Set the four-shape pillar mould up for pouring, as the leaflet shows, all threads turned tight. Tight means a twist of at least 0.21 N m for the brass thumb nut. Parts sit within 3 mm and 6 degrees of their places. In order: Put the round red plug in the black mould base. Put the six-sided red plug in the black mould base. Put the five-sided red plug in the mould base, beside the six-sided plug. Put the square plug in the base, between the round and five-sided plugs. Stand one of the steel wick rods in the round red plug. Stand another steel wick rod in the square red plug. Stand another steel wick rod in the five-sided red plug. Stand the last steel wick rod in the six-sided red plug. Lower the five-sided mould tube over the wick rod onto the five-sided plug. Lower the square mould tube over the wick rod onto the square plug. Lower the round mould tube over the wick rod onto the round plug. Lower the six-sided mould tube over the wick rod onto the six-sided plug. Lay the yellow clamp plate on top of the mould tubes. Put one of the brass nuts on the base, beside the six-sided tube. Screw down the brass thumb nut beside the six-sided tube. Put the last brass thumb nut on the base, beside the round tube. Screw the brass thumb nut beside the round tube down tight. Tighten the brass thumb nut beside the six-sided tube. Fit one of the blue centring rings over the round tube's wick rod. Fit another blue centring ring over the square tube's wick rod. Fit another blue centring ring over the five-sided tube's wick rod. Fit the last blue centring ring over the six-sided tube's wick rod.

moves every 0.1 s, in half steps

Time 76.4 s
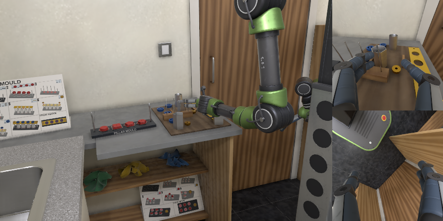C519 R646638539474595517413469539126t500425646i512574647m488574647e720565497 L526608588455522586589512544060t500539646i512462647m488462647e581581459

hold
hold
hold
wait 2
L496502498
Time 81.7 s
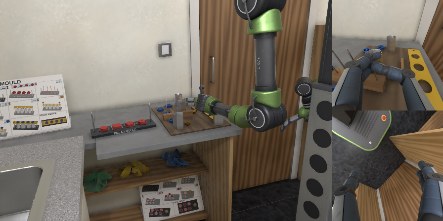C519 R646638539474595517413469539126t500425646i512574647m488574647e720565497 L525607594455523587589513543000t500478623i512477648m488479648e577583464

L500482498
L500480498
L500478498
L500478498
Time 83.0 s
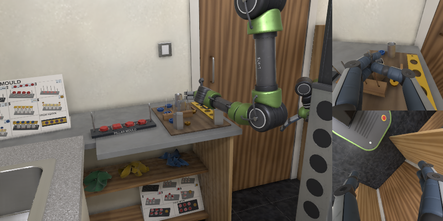C519 R646638539474595517413469539126t500425646i512574647m488574647e720565497 L525599594455523587589513543000t500478623i512477648m488479648e577582464

L412432501506502502500
L390432497506504502500
L377442486506502502500
L368458475
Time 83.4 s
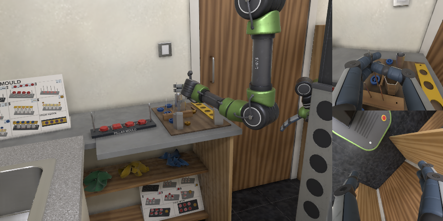C519 R646638539474595517413469539126t500425646i512574647m488574647e720565497 L508587594457519588590513542000t500478623i512477648m488479648e573583473

L367478461
L366492451500498500500
L368502445498496500500
L368508443498496498500
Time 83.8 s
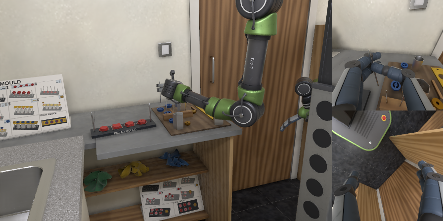C519 R646638539474595517413469539126t500425646i512574647m488574647e720565497 L486585587456518588590513542000t500478623i512477648m488479648e564583480

L370512441498496498500
L370516441498496498500
L371520439498494498500
L373522437
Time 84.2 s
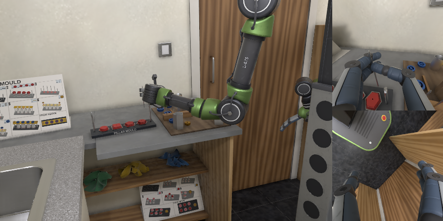C519 R646638539474595517413469539126t500425646i512574647m488574647e720565497 L465587578455519587589512543000t500478623i512477648m488479648e552581484

L373526435498492500500
L375526435500492500500
L375526437498490500500
L377524438498488500500
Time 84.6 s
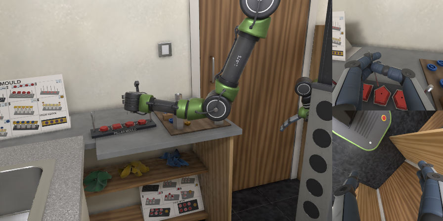C519 R646638539474595517413469539126t500425646i512574647m488574647e720565497 L444592567452520585588512547000t500478623i512477648m488479648e538577486

L383522440496486500500
L392518445496484500500
L411514455496486500500
L433510464496488500500
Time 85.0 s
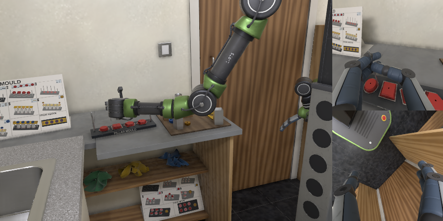C519 R646638539474595517413469539126t500425646i512574647m488574647e720565497 L425595558446521581584512553000t500478623i512477648m488479648e525571486

L462504479
hold
L496498496
hold
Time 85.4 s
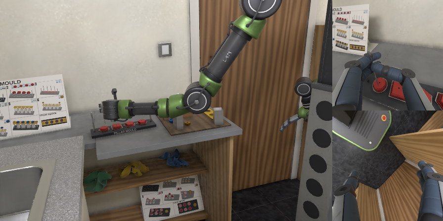C519 R646638539474595517413469539126t500425646i512574647m488574647e720565497 L420596555443522579582513555000t500478623i512477648m488479648e521569485

hold
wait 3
L506496500
hold
hold
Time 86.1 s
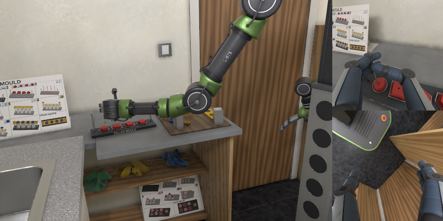C519 R646638539474595517413469539126t500425646i512574647m488574647e720565497 L421596556443522579582513555000t500478623i512477648m488479648e522569485

hold
hold
L498504506502500500500
L493510511504500502500
L489516517
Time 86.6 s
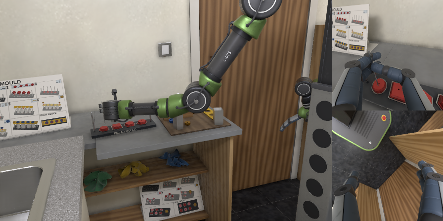C519 R646638539474595517413469539126t500425646i512574647m488574647e720565497 L420597557443521579582512556000t500478623i512477648m488479648e521569486

L489516517504500502500
L491516513
L493514507
L496510504
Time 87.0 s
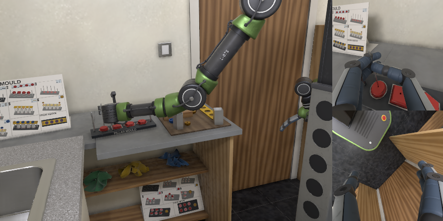C519 R646638539474595517413469539126t500425646i512574647m488574647e720565497 L418600559443520580582512556000t500478623i512477648m488479648e518567487

L498508502
hold
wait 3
L502498498
L502500498500500502500
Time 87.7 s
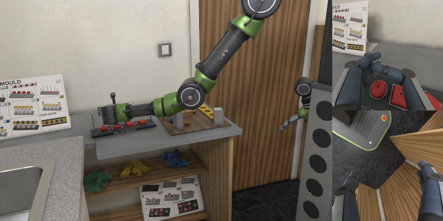C519 R646638539474595517413469539126t500425646i512574647m488574647e720565497 L417601559443520580582512556000t500478623i512477648m488479648e516566487

L500502500
L500504500
L500506502
L502508500
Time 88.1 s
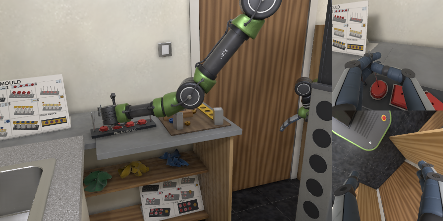C519 R646638539474595517413469539126t500425646i512574647m488574647e720565497 L417602559443519580582513556000t500478623i512477648m488479648e516565488

L502510498
L502510498
L502510498
L502508498
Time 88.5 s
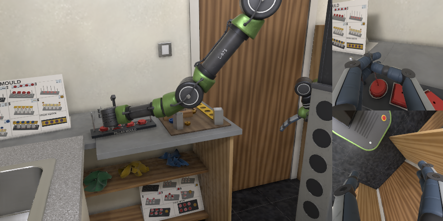C519 R646638539474595517413469539126t500425646i512574647m488574647e720565497 L417604559443519580582513556000t500478623i512477648m488479648e515565488

L502506500
hold
hold
hold
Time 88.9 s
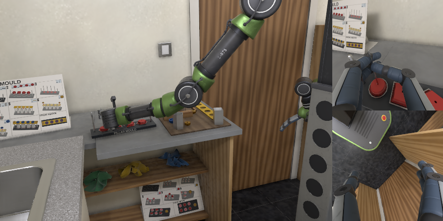C519 R646638539474595517413469539126t500425646i512574647m488574647e720565497 L417605560443519580582513556000t500478623i512477648m488479648e514564488

hold
Lt500500501i500494500m500495500
Li500494501
Li500494500m500494500
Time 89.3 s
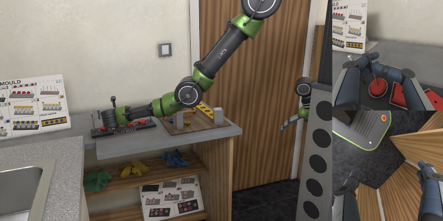C519 R646638539474595517413469539126t500425646i512574647m488574647e720565497 L417605560443519580582513556000t500478624i512472649m488475648e514564488

Li500493501m500494501
Lt500500499i500494500m500494501
Li500495500m500494500
Li500497499m500497499
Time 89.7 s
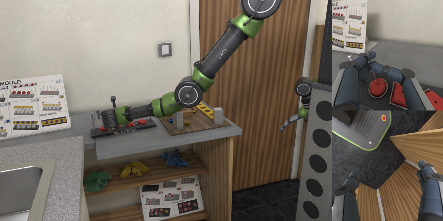C519 R646638539474595517413469539126t500425646i512574647m488574647e720565497 L417605560443519580582513556000t500478623i512466649m488468649e514564488

Li500497499m500497499
Li500497499m500497499
Li500497499m500497499
Li500498499m500497499
Li500499499m500497499
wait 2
L508496497m500499500
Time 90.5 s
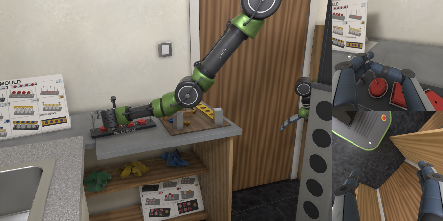C519 R646638539474595517413469539126t500425646i512574647m488574647e720565497 L417605560443519580582513556000t500478623i512462647m488463647e514564488

L513492491
L515478469
L518464449
L545466445506494495500
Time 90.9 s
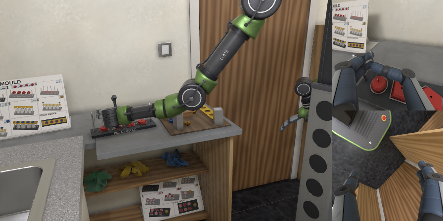C519 R646638539474595517413469539126t500425646i512574647m488574647e720565497 L419603556443520580582513556000t500478623i512462647m488463647e518567486

L580478454513486487500
L614492475517482483500
L633496491517480483500
L642496512513484489500
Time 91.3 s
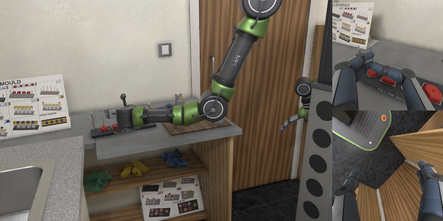C519 R646638539474595517413469539126t500425646i512574647m488574647e720565497 L433601550438519576578503563000t500478623i512462647m488463647e538578482

L642498530506490495500
L639500546502496500500
L634500557498498502500
L631500561
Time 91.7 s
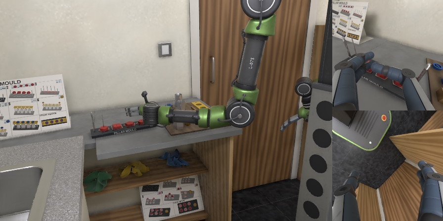C519 R646638539474595517413469539126t500425646i512574647m488574647e720565497 L455601557434519573574500567000t500478623i512462647m488463647e561583479

L631498563498500504500
L631498561496498504500
L632496559494496505500
L634496557493496507500
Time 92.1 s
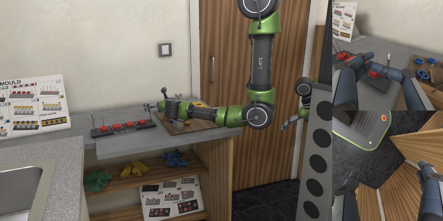C519 R646638539474595517413469539126t500425646i512574647m488574647e720565497 L477600567433520571573503568000t500478623i512462647m488463647e576583473

L634496555493496509500
L634500555491496509500
L630506557491494507500
L621520560492496505500
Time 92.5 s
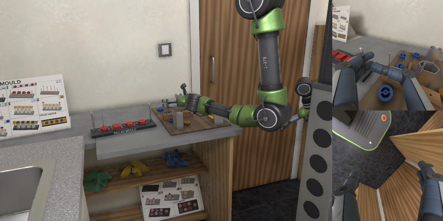C519 R646638539474595517413469539126t500425646i512574647m488574647e720565497 L498601576430520568571510570000t500478623i512462647m488463647e583582462

L611532561496496502500
L590538554498498500500
L569538544
L540526527498500498500
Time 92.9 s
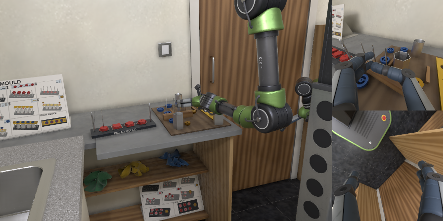C519 R646638539474595517413469539126t500425646i512574647m488574647e720565497 L513605585428521566569512572000t500478623i512462647m488463647e578582459

hold
hold
L502500500
hold
hold
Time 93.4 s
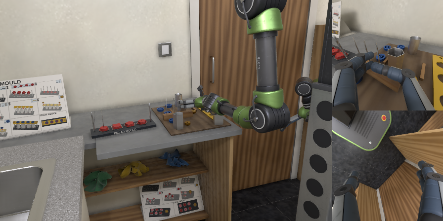C519 R646638539474595517413469539126t500425646i512574647m488574647e720565497 L517608587428522566569512571000t500478623i512462647m488463647e577582459

hold
hold
hold
L496502500
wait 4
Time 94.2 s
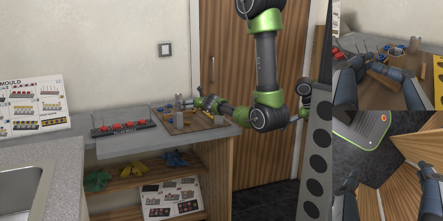C519 R646638539474595517413469539126t500425646i512574647m488574647e720565497 L516608587428522566569512571000t500478623i512462647m488463647e577582459

L495500514
L492498527
L485498535500502502500
L481498531
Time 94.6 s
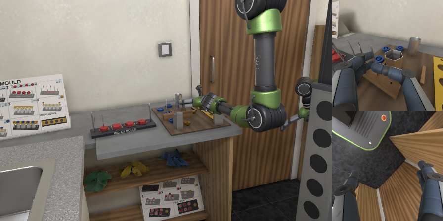C519 R646638539474595517413469539126t500425646i512574647m488574647e720565497 L515608592428522566569513571000t500478623i512462647m488463647e576582463

L484500519
hold
hold
hold
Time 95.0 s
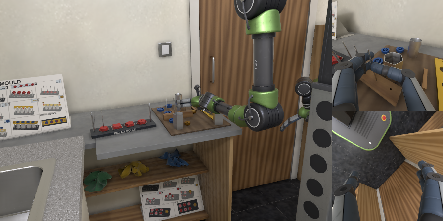C519 R646638539474595517413469539126t500425646i512574647m488574647e720565497 L513608593428522566569513571000t500478623i512462647m488463647e575583465

hold
hold
Li500506500m500504501
Li500503501m500503501
Li500503501m500503501
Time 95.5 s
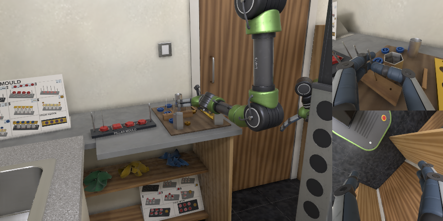C519 R646638539474595517413469539126t500425646i512574647m488574647e720565497 L513608593428522566569513571000t500478623i512466648m488466648e575583465

Li500503501m500503501
Li500504501m500504501
Li500505500m500504500
Li500505500m500505500
Li500505500m500505500
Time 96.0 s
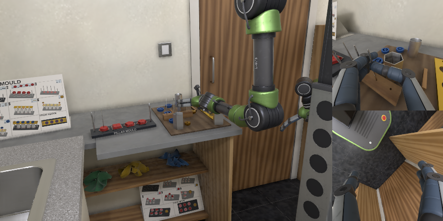C519 R646638539474595517413469539126t500425646i512574647m488574647e720565497 L513608593428522566569513571000t500478623i512471648m488470648e575583465

Li500505500m500505500
Li500505500m500505500
Li500505500m500505500
Li500505500m500505500
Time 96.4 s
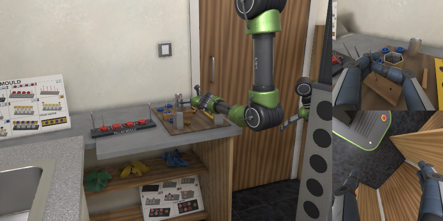C519 R646638539474595517413469539126t500425646i512574647m488574647e720565497 L513608593428522566569513571000t500479623i512476648m488475648e575583465

Li500506499m500505499
Lt500499500m500506499
L500498500
L500494500t500498500
L500490500m500504500
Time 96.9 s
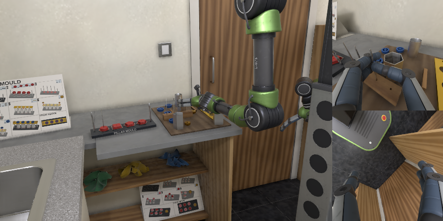C519 R646638539474595517413469539126t500425646i512574647m488574647e720565497 L513608593428522566569513571000t500479623i512477648m488477648e575583465

L500486500t500497499
L500482500
L500478498498500500500
L500476498
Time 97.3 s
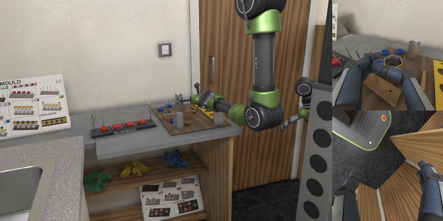C519 R646638539474595517413469539126t500425646i512574647m488574647e720565497 L513605593428522566570513571000t500478624i512477648m488476649e575583465

L500478498
L500482498
hold
hold
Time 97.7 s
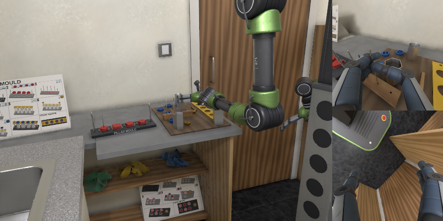C519 R646638539474595517413469539126t500425646i512574647m488574647e720565497 L513602593428522566569514571000t500478624i512477648m488476649e575583465

hold
hold
L500480500
L496462496
L479448482502498502500
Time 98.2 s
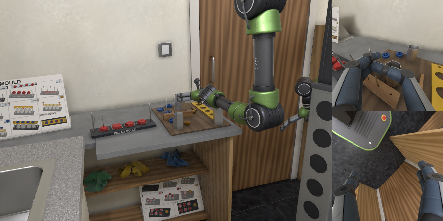C519 R646638539474595517413469539126t500425646i512574647m488574647e720565497 L513599593428522566569513571000t500478624i512477648m488476649e575583465

L457446462502498504500
L430452446
L409460436500498504500
L393474435
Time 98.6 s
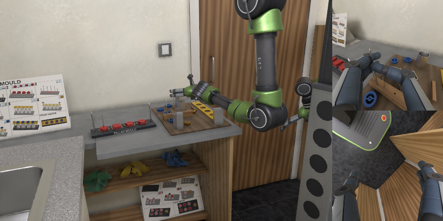C519 R646638539474595517413469539126t500425646i512574647m488574647e720565497 L502592585427521566569515571000t500478624i512477648m488476649e578582464

L383488438
L378498444500498498500
L376506448
L373510453
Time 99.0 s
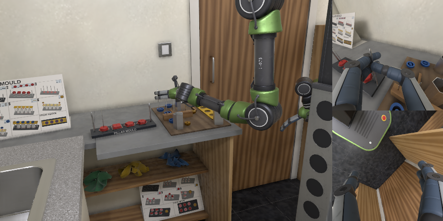C519 R646638539474595517413469539126t500425646i512574647m488574647e720565497 L482591576427521565568514571000t500478624i512477648m488476649e577583470

L373514457
L371516461
L370516465
L370516465500500498500
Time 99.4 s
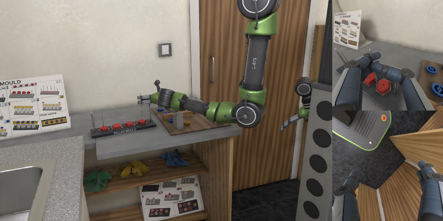C519 R646638539474595517413469539126t500425646i512574647m488574647e720565497 L461594570427521565568514572000t500478624i512477648m488476649e567583478

L373512463
L381510462
L393506463500500498500
L414502469
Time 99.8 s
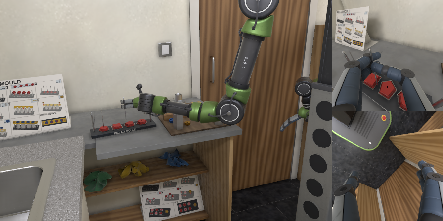C519 R646638539474595517413469539126t500425646i512574647m488574647e720565497 L442596564428522566569513571000t500478624i512477648m488476649e552581483

L436500475
L461500485
hold
hold
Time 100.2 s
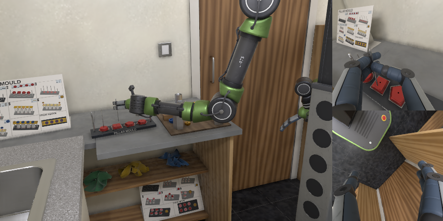C519 R646638539474595517413469539126t500425646i512574647m488574647e720565497 L435596562428522566569513571000t500478624i512477648m488476649e545580485

hold
L502498498
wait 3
L504498498
hold
hold
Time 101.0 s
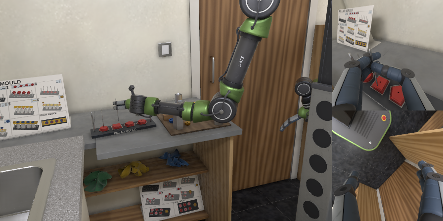C519 R646638539474595517413469539126t500425646i512574647m488574647e720565497 L435596561428522566569513571000t500478624i512477648m488476649e545580484

hold
hold
L496504504504500500500
L491510509508500501500
L487514515510500501500
